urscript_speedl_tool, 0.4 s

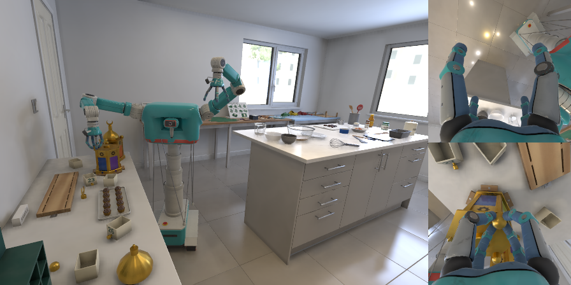R -708 400 1246, 0 100 0, -70 0 71, 19, tips 0 -17 123, 16 0 123, 0 16 123, -16 0 123. L 18 93 1339, 0 100 0, -100 0 -5, 126, tips 0 73 123, 73 0 123, 0 -73 123, -73 0 123. Base. Camera 577, 1 27 96, 100 -4 0

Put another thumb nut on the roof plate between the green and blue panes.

speedl(in_tool([-0.002, 0.000, 0.001, -0.02, -0.01, 1.77]), a=5) # right
rq_move(246) # right
set_thumb([0.000, 0.000, 0.000]) # right
set_index([0.000, 0.000, 0.000]) # right
set_middle([0.000, 0.000, 0.000]) # right
set_ring([0.000, 0.000, 0.000]) # right
speedl(in_tool([0.000, 0.000, 0.000, 0.00, 0.00, 0.00]), a=5) # left
rq_move(0) # left
set_thumb([0.000, 0.000, 0.000]) # left
set_index([0.000, 0.000, 0.000]) # left
set_middle([0.000, 0.000, 0.000]) # left
set_ring([0.000, 0.000, 0.000]) # left
set_base([0.000, 0.000, 0.000])
